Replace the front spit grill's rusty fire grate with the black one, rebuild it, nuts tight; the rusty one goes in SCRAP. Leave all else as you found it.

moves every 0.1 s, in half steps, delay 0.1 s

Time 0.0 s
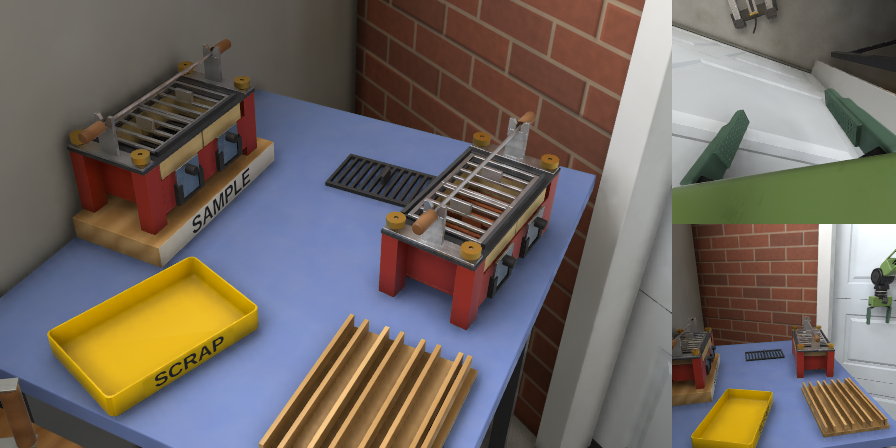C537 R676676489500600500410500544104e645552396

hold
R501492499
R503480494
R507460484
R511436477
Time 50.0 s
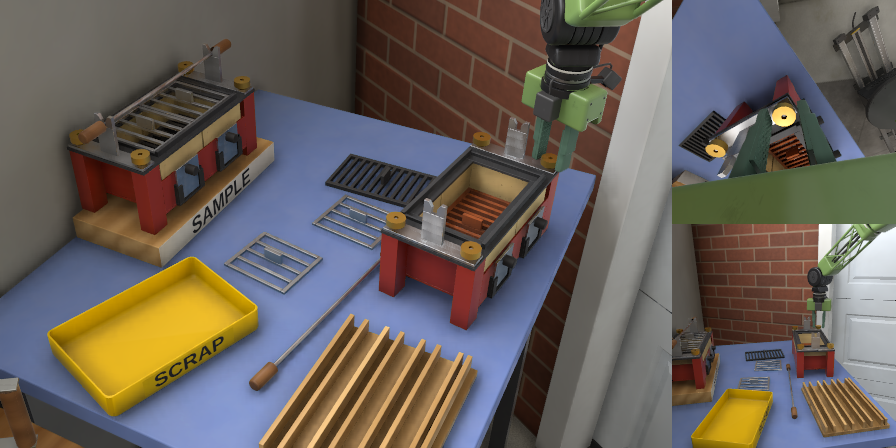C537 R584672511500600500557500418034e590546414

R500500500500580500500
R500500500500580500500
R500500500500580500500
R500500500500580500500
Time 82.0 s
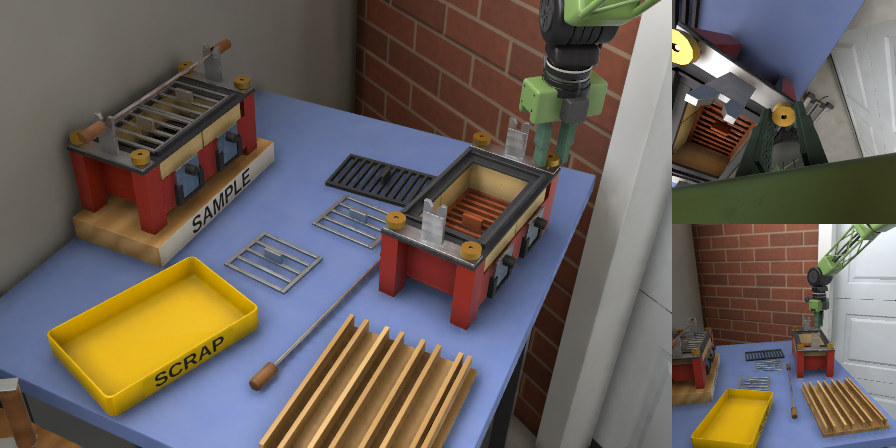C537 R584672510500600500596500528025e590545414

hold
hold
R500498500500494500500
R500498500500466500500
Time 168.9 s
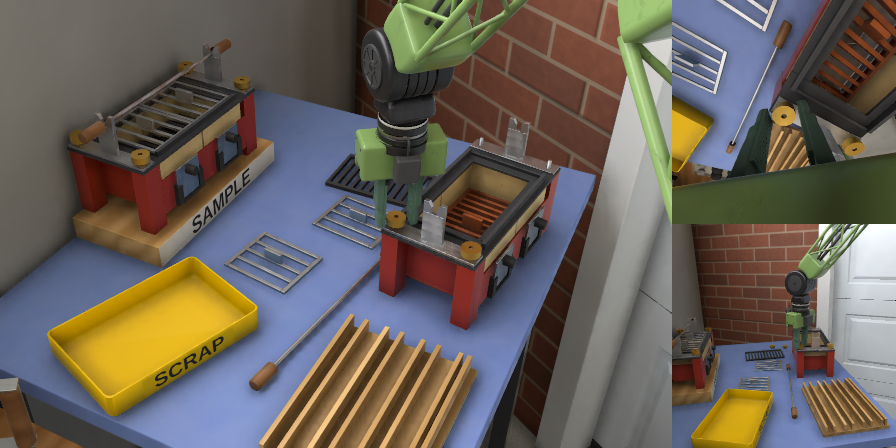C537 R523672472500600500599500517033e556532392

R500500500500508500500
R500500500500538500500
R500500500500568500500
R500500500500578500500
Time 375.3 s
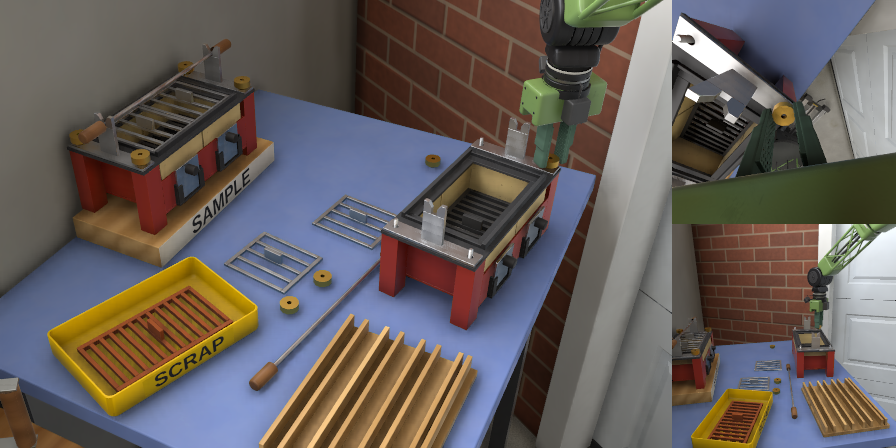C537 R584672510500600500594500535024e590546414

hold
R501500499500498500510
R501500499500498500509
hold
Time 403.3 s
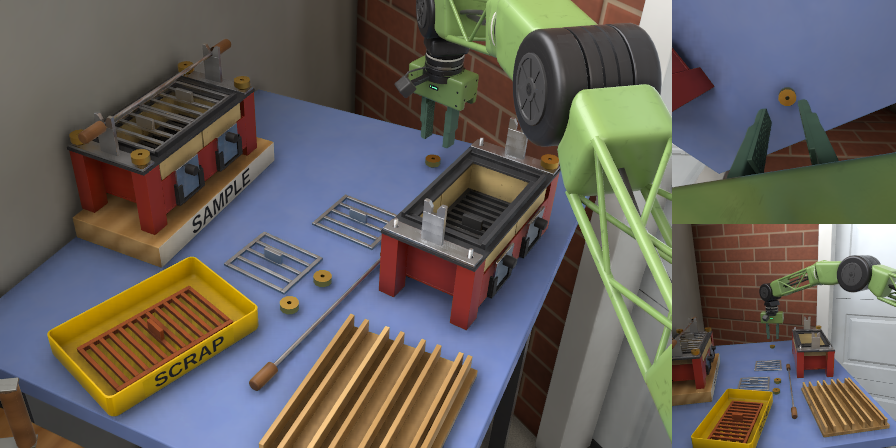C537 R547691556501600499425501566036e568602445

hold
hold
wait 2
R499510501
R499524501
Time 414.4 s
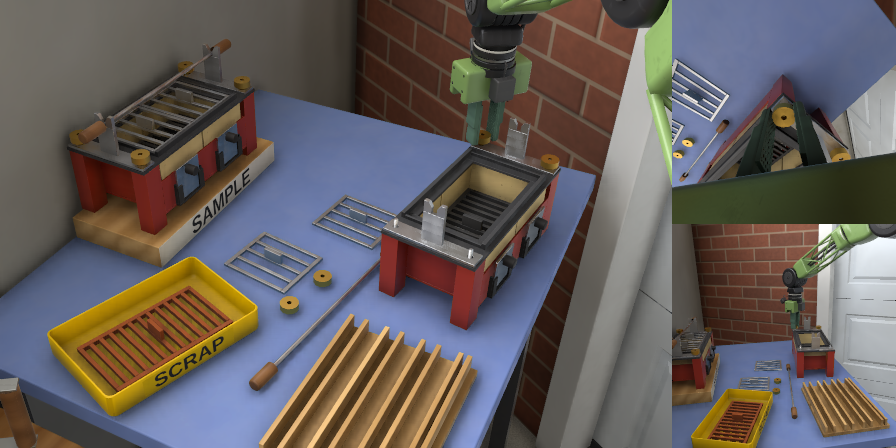C537 R560672527500600500593500537025e577559424

hold
hold
R500500500500498500500
R500500500500474500500
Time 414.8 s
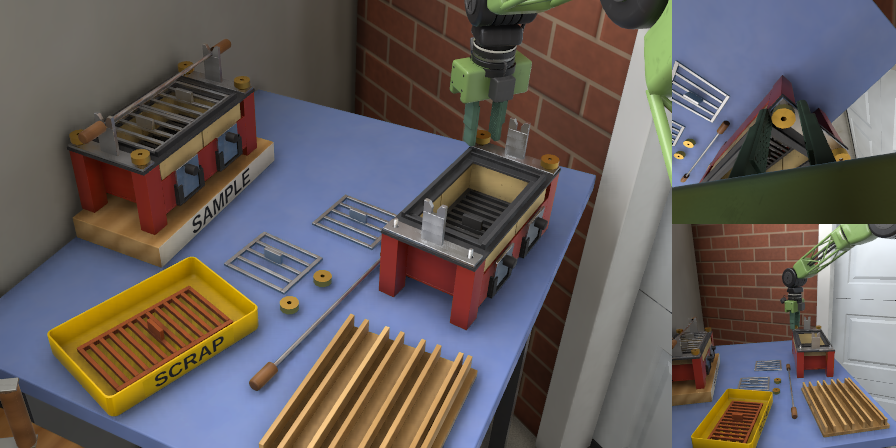C537 R560673527500600500593500537034e577560424

R500500500500442500500
R500500500500424500500
R500500500500420500500
R500500500500420500500
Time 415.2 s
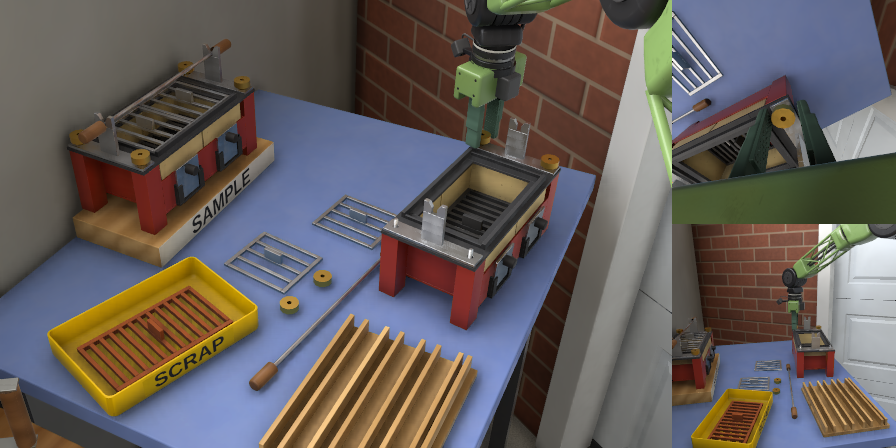C537 R560673527500600500568500574034e577560424

R500498500500420500500
R500500500500420500500
R500500500500420500500
R500500500500420500500
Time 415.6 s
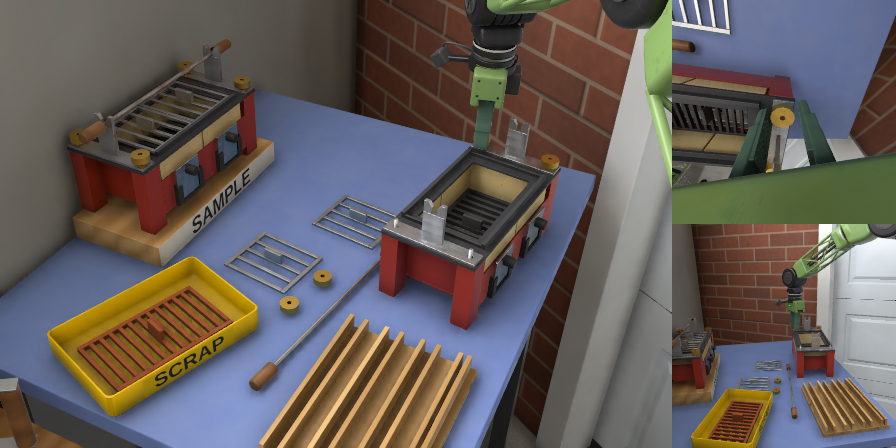C537 R560672527500600500513500599034e577560424

R500500500500420500500
R500500500500420500500
R500500500500420500500
R501500499500420500500
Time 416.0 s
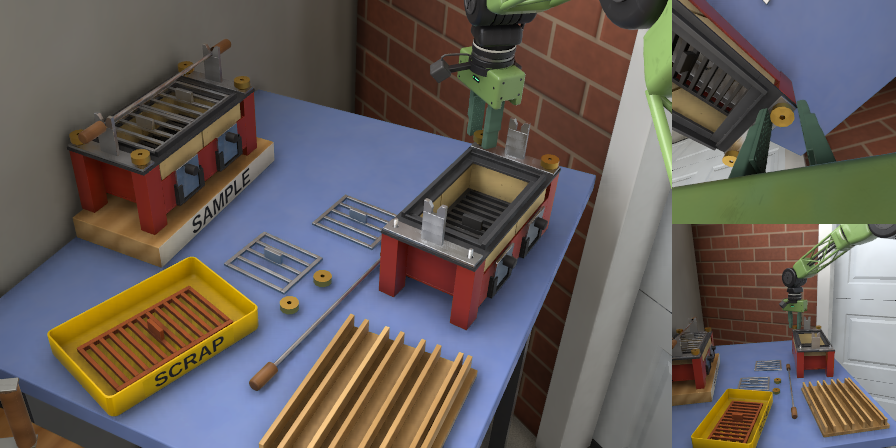C537 R560672527500600500460500592034e577560424

R500500500500418500500
R500498500500418500500
R500500500500420500500
R500500500500420500500
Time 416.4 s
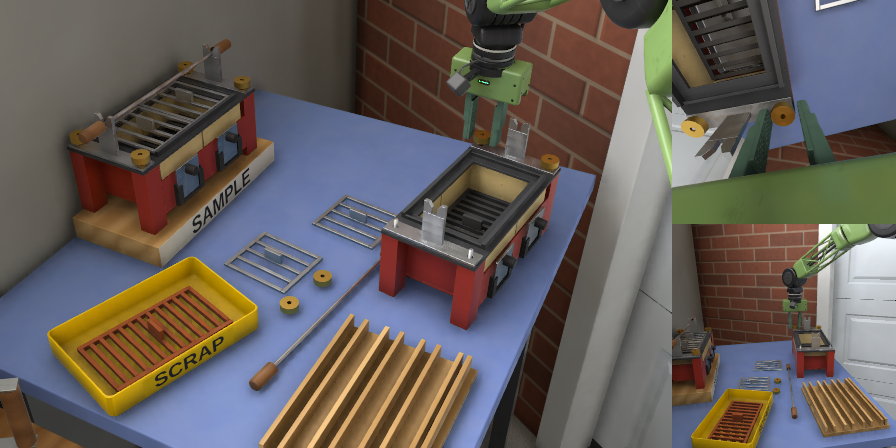C537 R560672527500600500414500551034e577560424

R500500500500420500500
R500498500500420500500
R500498500500420500500
R500500500500420500500
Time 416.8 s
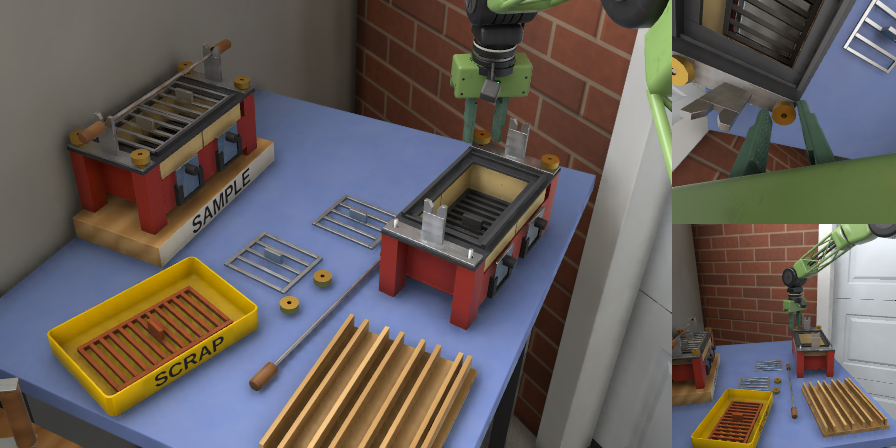C537 R560672527500600500401500485034e577560424

R500500500500420500500
R500500500500420500500
R500500500500418500500
R500500500500418500500
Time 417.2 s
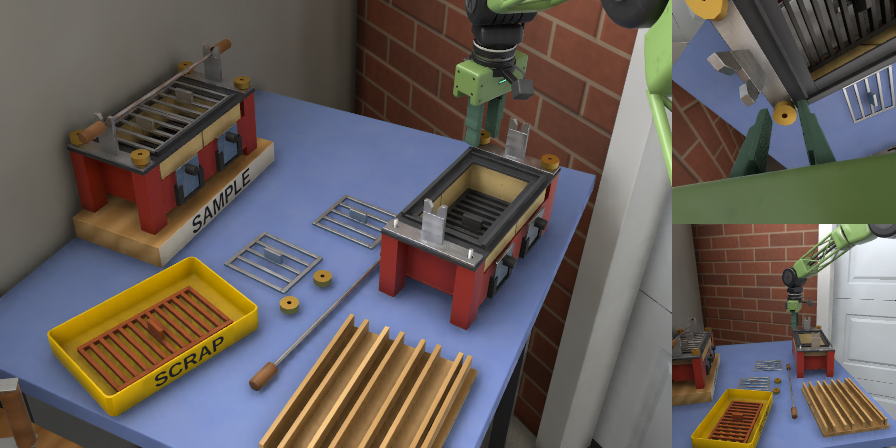C537 R560672527500600500423500436034e577560424

R500500500500420500500
R500500500500420500500
R500500500500420500500
R500500500500420500500
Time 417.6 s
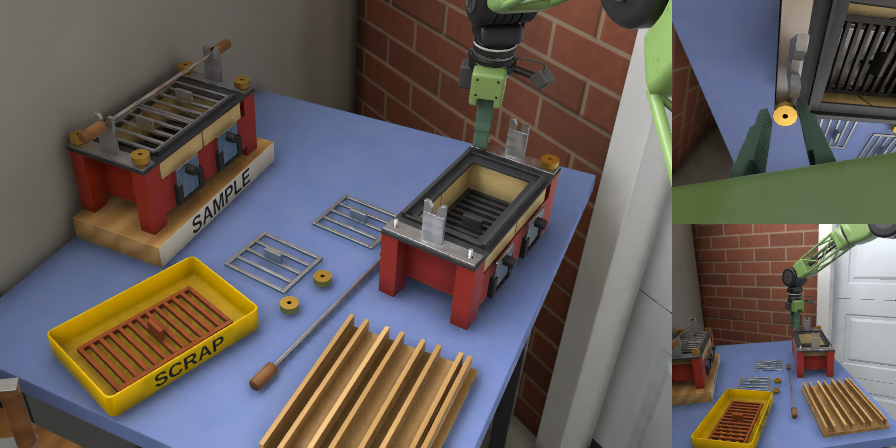C537 R560672527500600500482500402034e577560424

R500500500500420500500
R500500500500420500500
R500500500500420500500
R500500500500420500500
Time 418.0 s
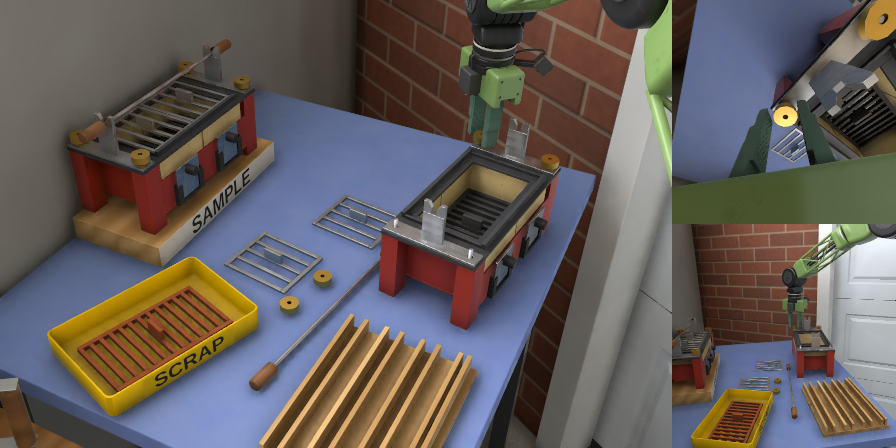C537 R560672527500600500543500409034e577560424

R500498500500420500500
R500500500500418500500
R500500500500418500500
R500500500500420500500
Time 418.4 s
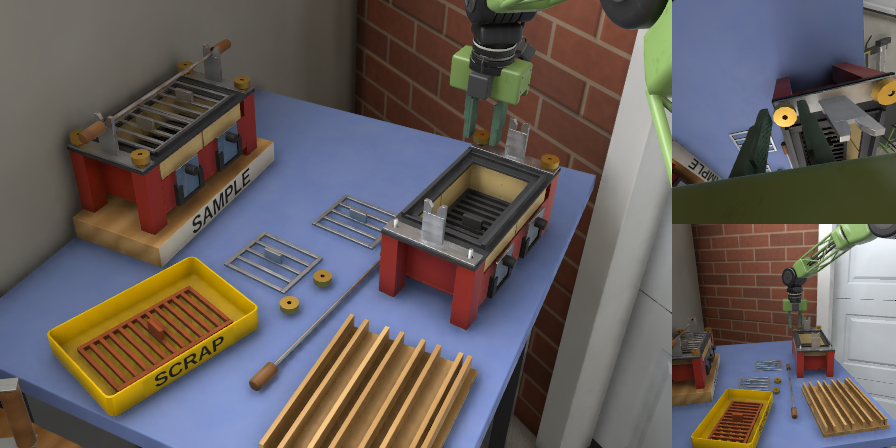C537 R560672527500600500587500451034e577560424

R500498500500424500500
R500500500500450500500
hold
hold
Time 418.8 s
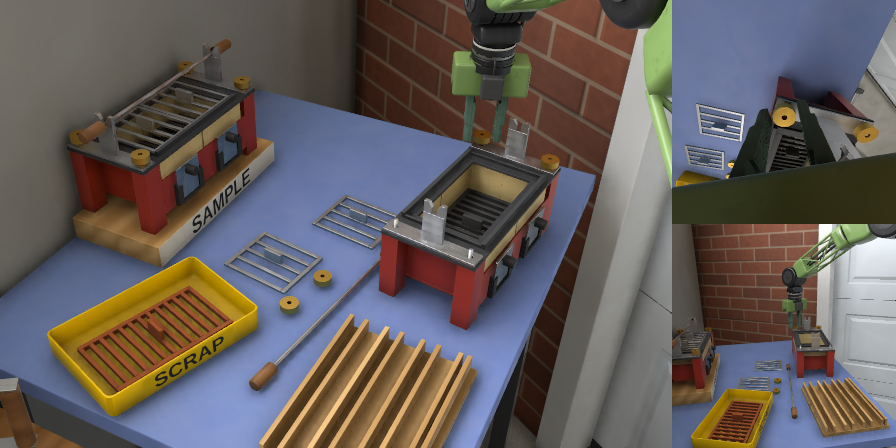C537 R560672527500600500600500494034e577560424

R500500500500500500466
hold
hold
hold
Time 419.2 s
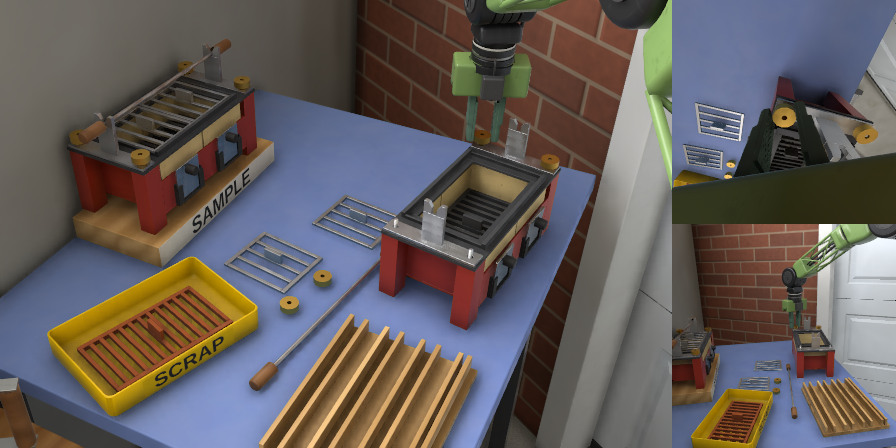C537 R560672527500600500600500495027e577560424

hold
hold
R500498500500504500500
R500498500500532500500
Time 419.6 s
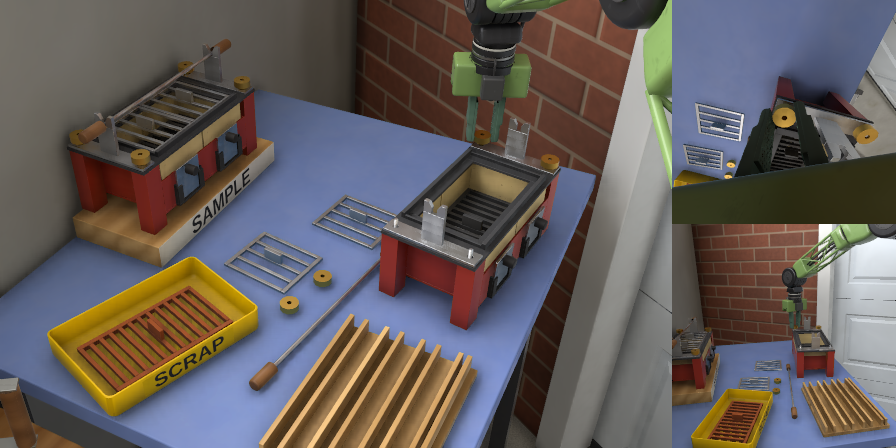C537 R560672527500600500600500494026e577560424

R500498500500564500500
R500498500500578500500
R499498499500580500500
R499498499500580500500
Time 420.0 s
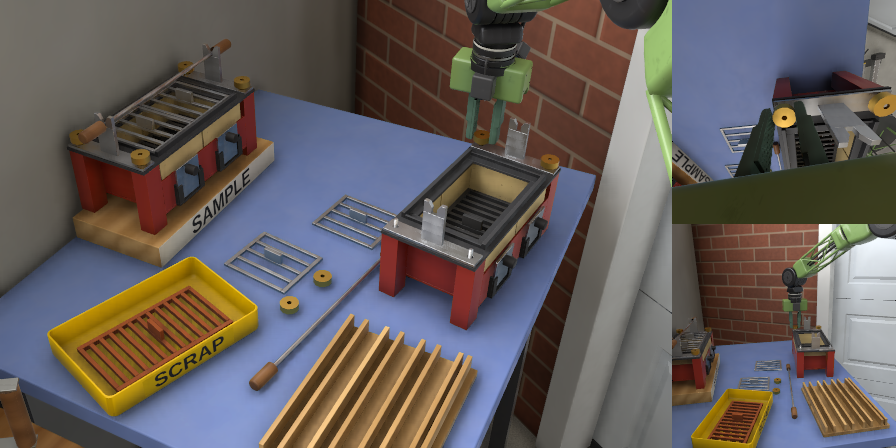C537 R560672527500600500586500449026e577560424

R499498499500580500500
R499498501500580500500
R499500501500580500500
R499498501500580500500
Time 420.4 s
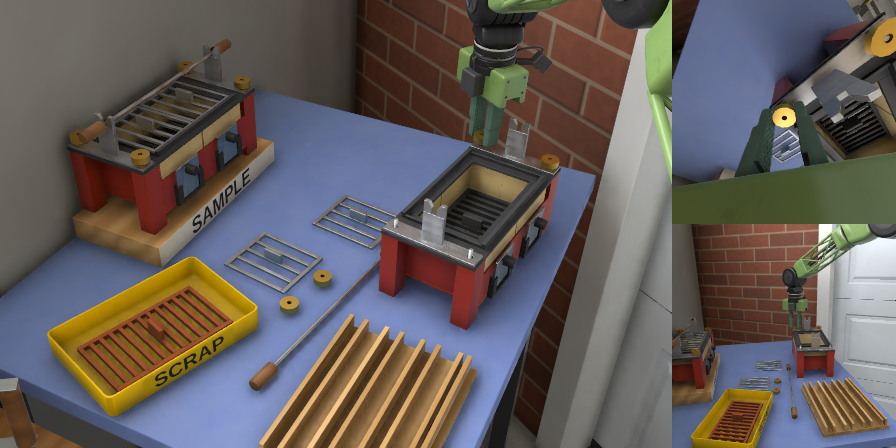C537 R561672527500600500541500409026e577560424

R497498500500580500500
R496498502501582499500
R497498503500582500500
R497498503500580500500
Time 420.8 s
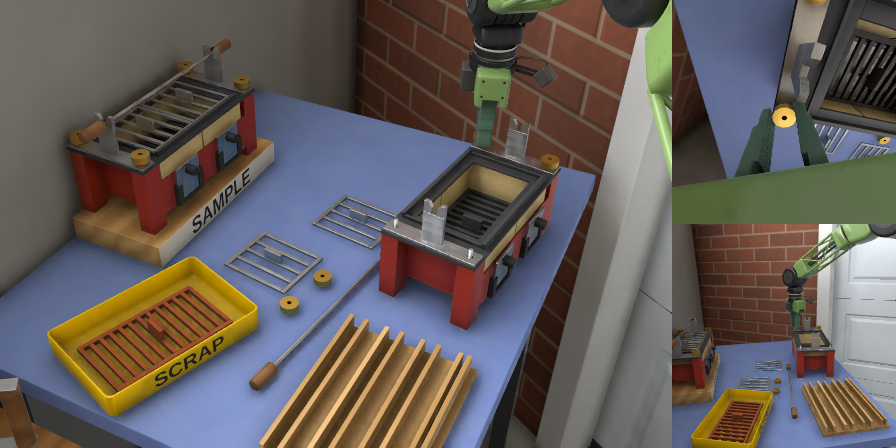C537 R561672527500600500480500402026e577559424

R497498503500580500500
R496500504500580500500
R496500504501580501500
R497500506501580501500
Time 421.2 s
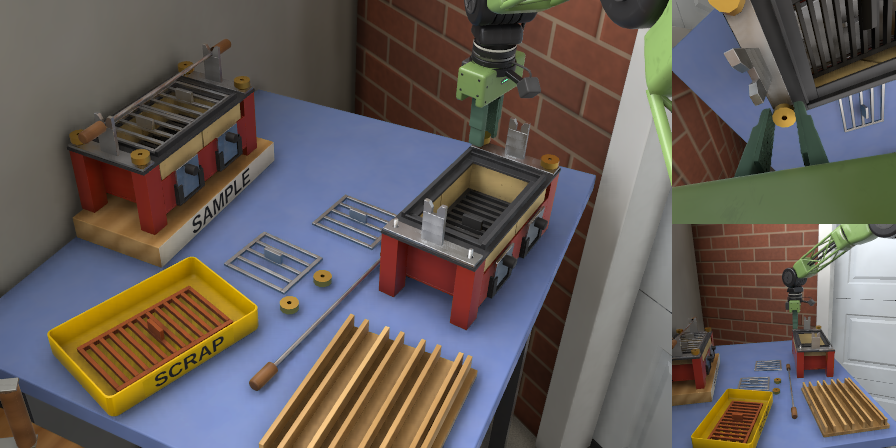C537 R561672526501600499427500431026e577560424

R497498506501580501500
R497498506503582500500
R497498506503582500500
R499498507503580500500
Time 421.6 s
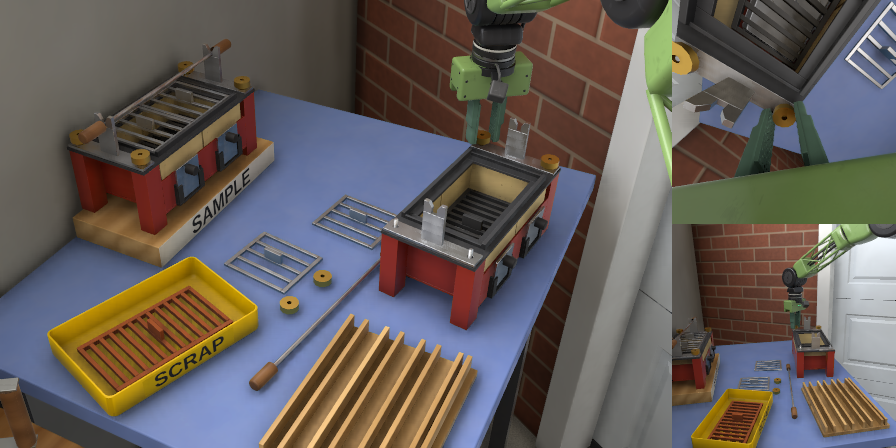C537 R560672526500600499401500487026e577559424

R500500506501580499500
R500500506501580499500
R500500506501580499500
R500498506501580499500
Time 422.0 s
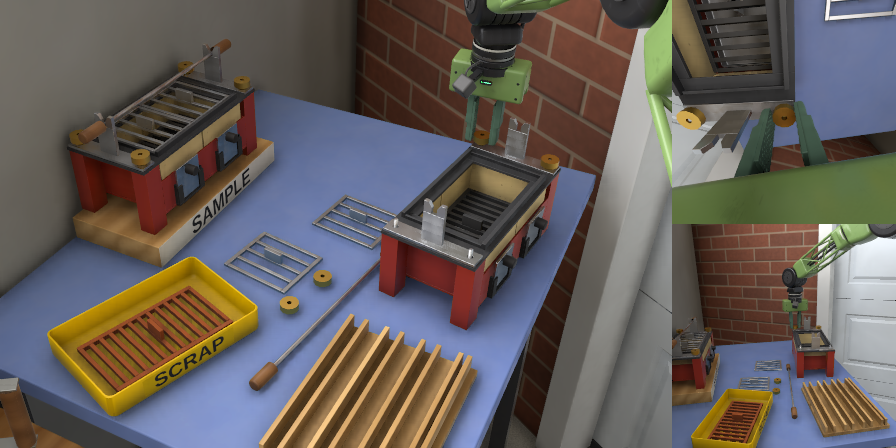C537 R560672526500600499411500546026e577560424

R500498506501580499500
R502498504501582499500
R503498506501582499500
R503498506501580499500
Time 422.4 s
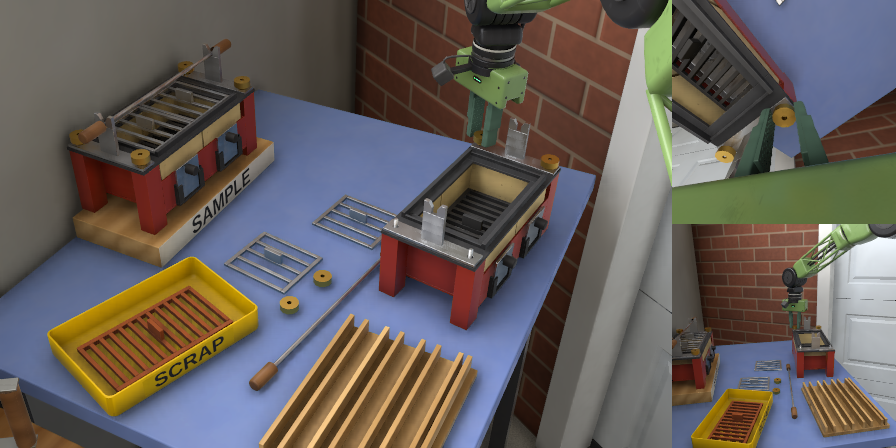C537 R560672526499600499455500589026e577560424

R503498503501580499500
R503498503500580497500
R503498503500580497500
R503498503501580499500
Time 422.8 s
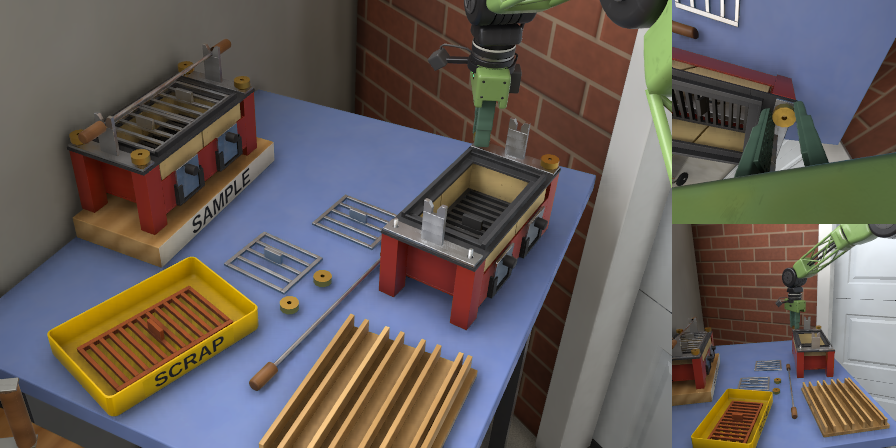C537 R560672527500600500515500599026e577560424

R503498503500580500500
R504498501500582500500
R503498500501582499500
R503498500499580499500
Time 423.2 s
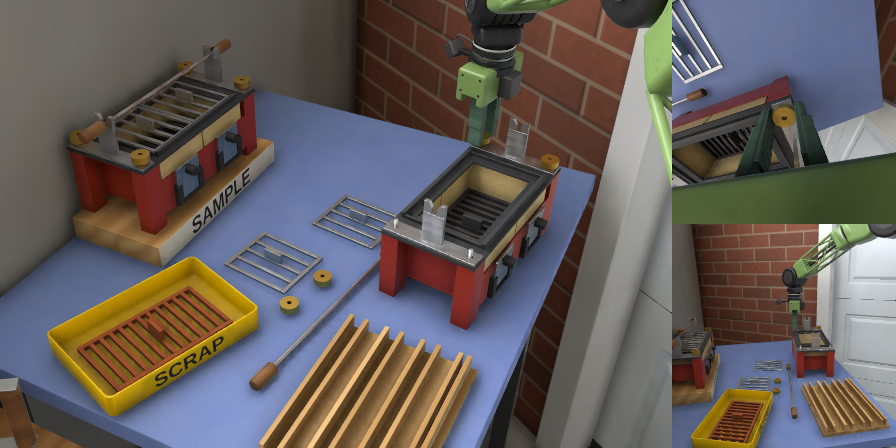C537 R560672527500600500570500572026e577559424

R503498500499572499500
R503498500500542500500
R503498500500514500500
hold
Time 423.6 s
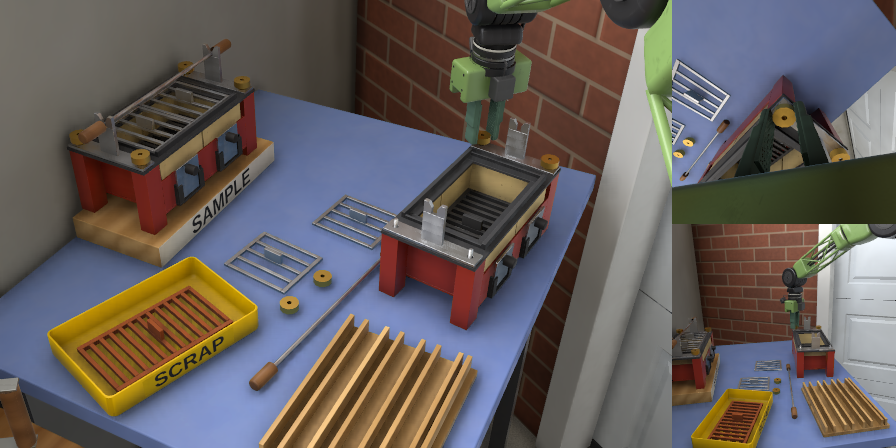C537 R560672527500600500593500537026e577560424

hold
R501498499500498500510
R501498499500498500507
hold
hold
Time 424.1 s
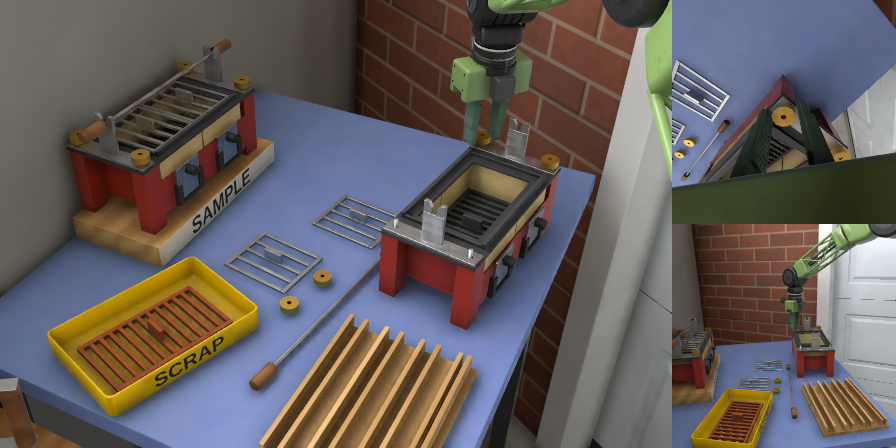C537 R560672527499600500593501537037e577559424

R500502500499492499500
R500500500500464500500
R499500501500434500500
R500498500500420500500
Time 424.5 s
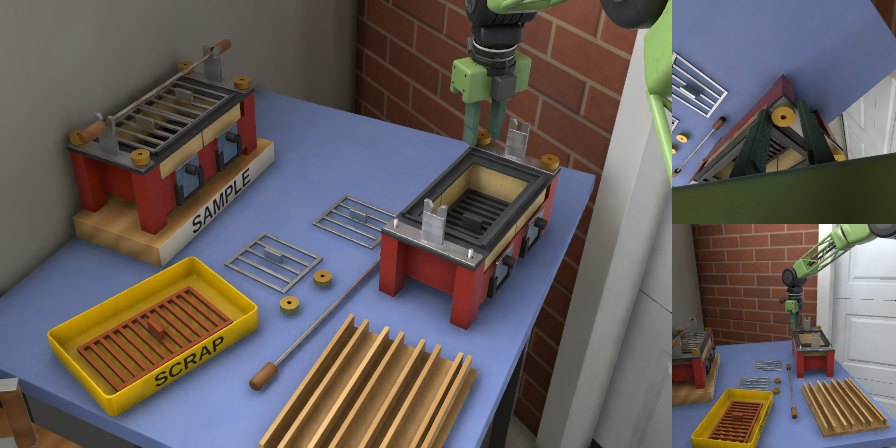C537 R560672527500600500588500548033e577560424

R500502500500418500500
R500500500500420500500
R500500500500420500500
R500500500500420500500
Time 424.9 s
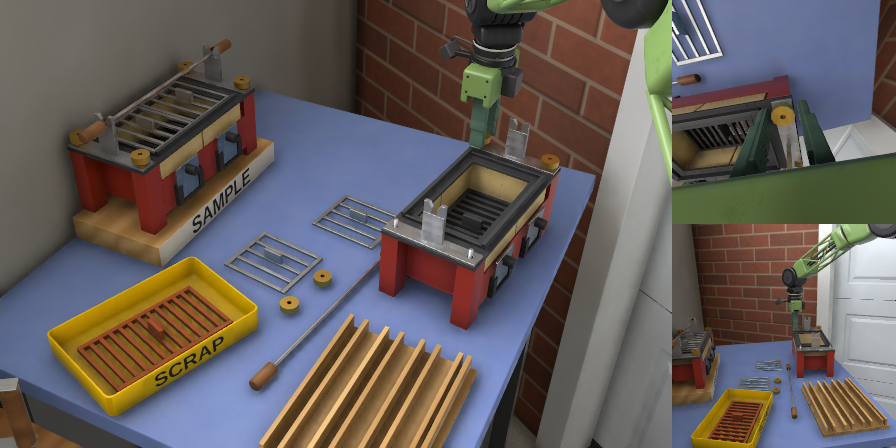C537 R560672527500600500544500590033e577560424

R500500500500420500500
R500500500500420500500
R500500500500420500500
R500500500500420500500
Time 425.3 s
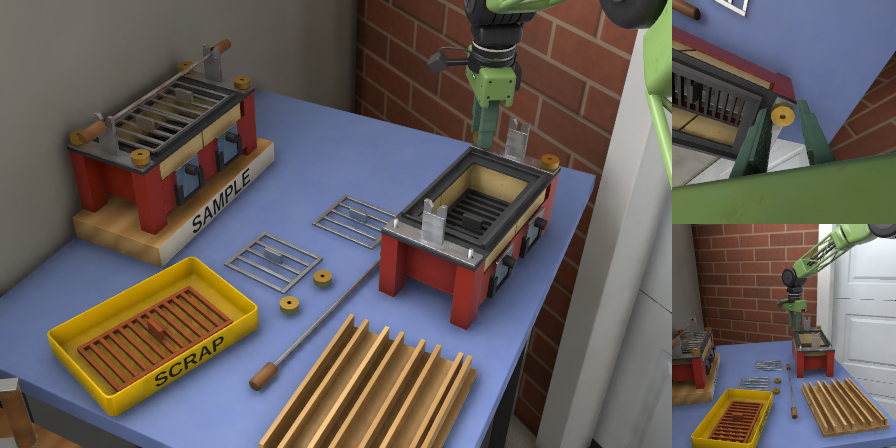C537 R560672527500600500484500599033e577560424

R500500500500420500500
R500500500499418501500
R500500500499418501500
R500500500500420500500
